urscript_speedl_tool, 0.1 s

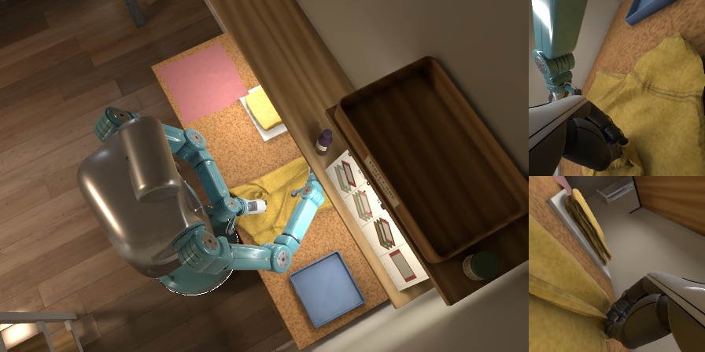R 210 1675 592, 32 85 41, -5 -42 91, 0, tips 15 42 123, 21 56 125, 4 54 124. L -43 1668 404, -4 96 27, -99 0 -14, 0, tips 8 -50 120, 21 -51 124, 3 -56 126. Base. Camera 1698, -1 95 30, 100 1 0

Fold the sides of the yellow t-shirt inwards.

speedl(in_tool([0.000, 0.000, 0.000, 0.00, 0.00, 0.00]), a=5) # right
rq_move(240) # right
set_thumb([-0.001, -0.021, 0.000]) # right
set_index([-0.002, 0.011, 0.000]) # right
set_middle([0.000, 0.000, 0.000]) # right
speedl(in_tool([0.000, 0.000, 0.000, 0.00, 0.00, 0.00]), a=5) # left
rq_move(239) # left
set_thumb([0.002, 0.031, 0.011]) # left
set_index([0.009, -0.014, -0.002]) # left
set_middle([0.000, 0.000, 0.000]) # left
set_base([0.000, 0.000, 0.00])
